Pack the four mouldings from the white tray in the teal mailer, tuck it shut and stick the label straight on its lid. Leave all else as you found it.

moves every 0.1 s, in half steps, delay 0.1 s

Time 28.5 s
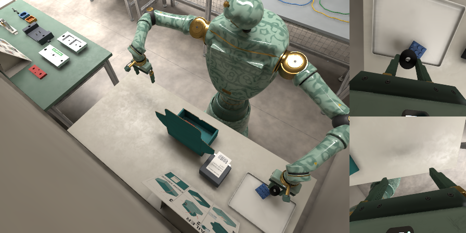C560 R438736452500600501418500557110e450687522 L599760299491599487420500560042e659696351

L415478578500500502500
L415480578
L415482578
L414482576
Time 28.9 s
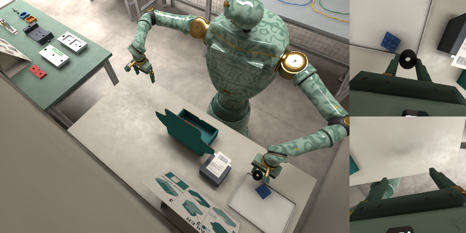C560 R439736452500600501418500557110e450687522 L581756315490599487420500560042e654696348

L414482576500500502500
L414484574
L414486574
L414484574500500502500
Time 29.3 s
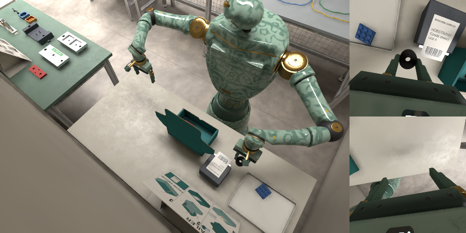C560 R439736452500600501418500557110e450687522 L560752332490599486420500560042e637698342

L414484574
L414486574
L415488572500500502500
L413490571
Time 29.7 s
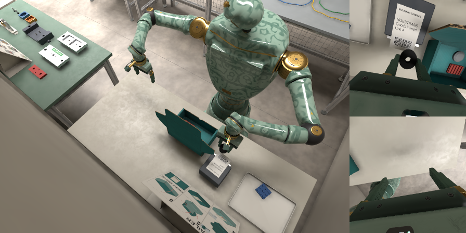C560 R439736452500600501418500557110e450687522 L543750346490598485420501560042e622697340

L411490571499502504500
L412494567497502503500
L411502563497500503500
L417528546497500503500
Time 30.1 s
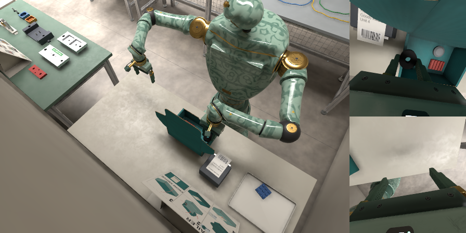C560 R439736452500600501418500557110e450687522 L524748360488598484420501560042e600695342

L427558528497500503500
L452586503
L474600488499500504500
L489594485
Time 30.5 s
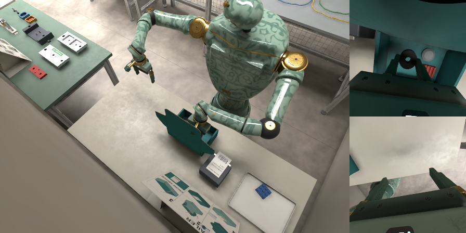C560 R438736452500600501418500557110e450687522 L510762365488598482420501560042e585702349

L497576489500502502514
L499544494
L503516497500500502500
hold
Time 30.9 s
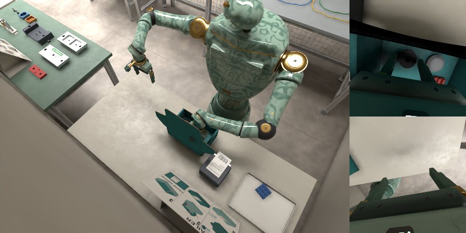C560 R438736452500600501418500557110e450687522 L509776363487597482420500560056e585712352

hold
hold
hold
L506454508
L513408515
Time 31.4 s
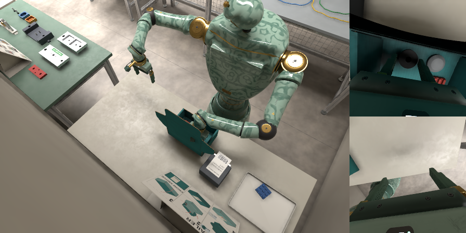C560 R438736452500600501418500557110e450687522 L510776363486597482420500560056e585712352

L519390515
L529398507500502498503
L553422484500506498500
L576450459503508497500
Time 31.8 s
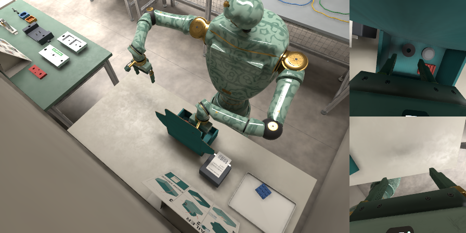C560 R438736452500600501418500557110e450687522 L513755365486597482421500561059e587700347

L588478441503508497500
L590494435501510496504e602506478
L590506434501510496500
L589514431501508496500
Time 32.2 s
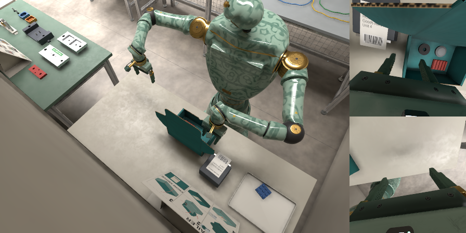C560 R439736452500600501418500557110e450686522 L530749355486598484425500566063e606697340

L587518429503508497500
L585518428502508499504
L583520430500508498500
L583518430500510498500
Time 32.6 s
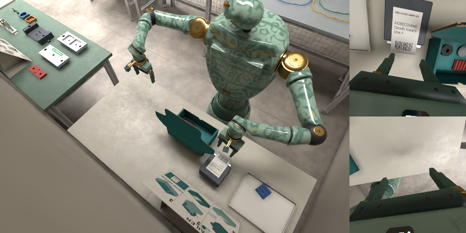C560 R439736452500600501418500557110e450686522 L549752340486598487429500571067e628699340

L582516427501510496500
L582516427501508496504
L582516427500508498500
L582514425500510498503
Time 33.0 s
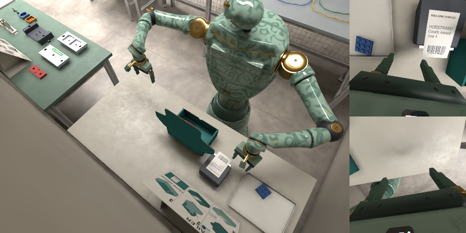C560 R439736452500600501418500557110e450686522 L567756324487599489434500575071e644699344

L580514425500510498500
L580514425500510498500
L580512425501510496500
L575510430501510496500
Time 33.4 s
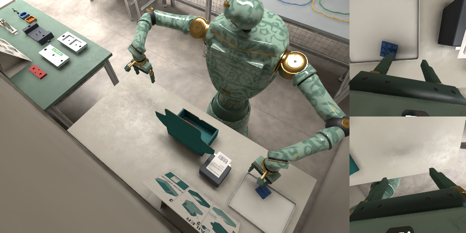C560 R439736452500600501418500557110e450686522 L584759308487599491440500580074e654698348

L546506456
L516502485498502500503
hold
hold
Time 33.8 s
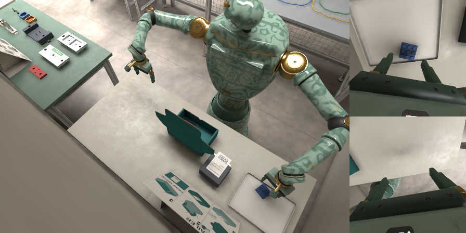C560 R439736452500600501418500557110e450687522 L594761299488599493444500583077e655698349

hold
hold
L498536501
L498572501
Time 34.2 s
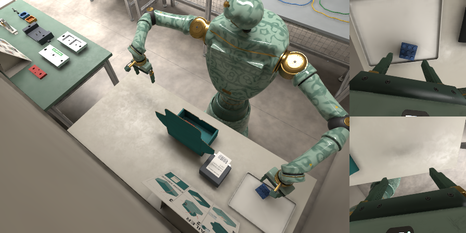C560 R439736452500600501418500557110e450687522 L594762299488599492444500583077e656698349

L500576502
L500556500
L500530502
hold
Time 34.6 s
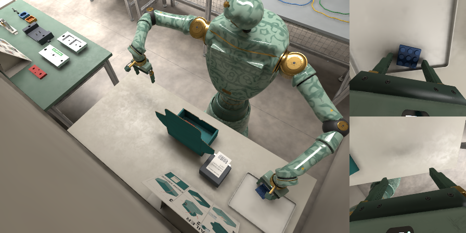C560 R439736452500600501418500557110e450687522 L594776299488599492444500583077e653704349

hold
L502498500500500500461
hold
hold
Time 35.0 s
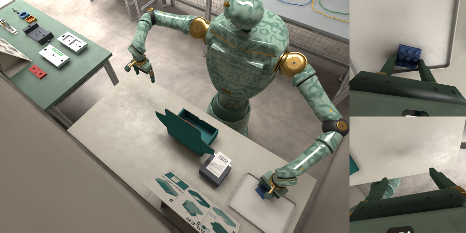C560 R439736452500600501418500557110e450687522 L594776299489599492444500583054e653704349

hold
hold
hold
L495456505
L486418513
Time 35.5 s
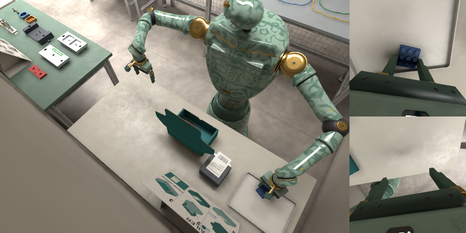C560 R439736452500600501418500557110e450687522 L594776299489599492444500583050e653704349

L469418536500498500500
L447440557
L434458568502498500500
L429468573502498500500
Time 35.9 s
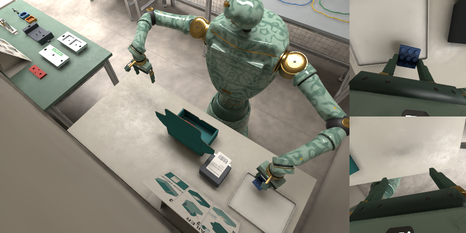C560 R439736452500600501418500557110e450687522 L585760307488599491443501582050e654699349

L428472575502496500500
L428472575502494500500
L428474575500494500500e451492480
L428478577500494500500
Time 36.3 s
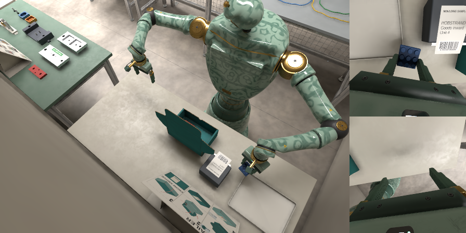C560 R439736452500600501418500557110e450687522 L570755323489599491440500580050e648699345

L428480577502492500500
L430484578502490500500
L430484576502490500500
L428484577502490500500
